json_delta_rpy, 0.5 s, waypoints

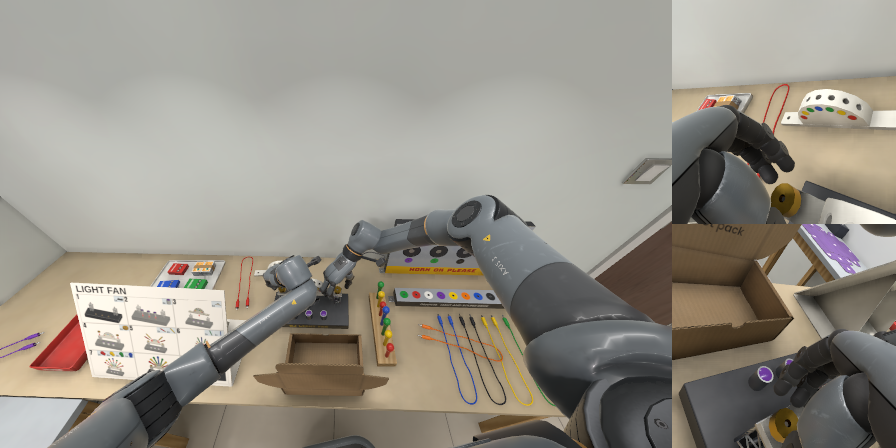R 539 -94 110, -1 0 -100, -39 92 0, 48, tips 17 14 124, 26 79 124, 6 80 124, -13 41 66. L 582 92 111, -1 0 -100, -76 -65 1, 48, tips 16 -14 124, 26 -79 125, 6 -79 125, -13 -40 67. Base. Camera 133 -14 782, 73 -13 -67, -17 -99 0

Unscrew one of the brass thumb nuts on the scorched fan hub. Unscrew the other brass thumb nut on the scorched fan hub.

{"right": {"position": {"x": 1.2, "y": 0.4, "z": 21.7}, "rotation": {"roll": 0.0, "pitch": 0.0, "yaw": -6.6}, "thumb": {"thumb_x": 0.1, "thumb_y": 0.1, "thumb_z": 0.0}, "index": {"index_x": -0.2, "index_y": 0.2, "index_z": 0.7}, "middle": {"middle_x": 0.0, "middle_y": -1.0, "middle_z": 1.0}, "ring": {"ring_x": -0.2, "ring_y": 0.0, "ring_z": 0.2}}, "left": {"position": {"x": -0.4, "y": 0.8, "z": 20.9}, "rotation": {"roll": 0.0, "pitch": 0.0, "yaw": -6.5}, "grip": 0.51, "thumb": {"thumb_x": -0.7, "thumb_y": 0.2, "thumb_z": 0.0}, "index": {"index_x": -0.3, "index_y": -0.1, "index_z": 0.0}, "middle": {"middle_x": 0.0, "middle_y": -0.7, "middle_z": -0.4}, "ring": {"ring_x": 0.0, "ring_y": -0.5, "ring_z": -0.1}}}
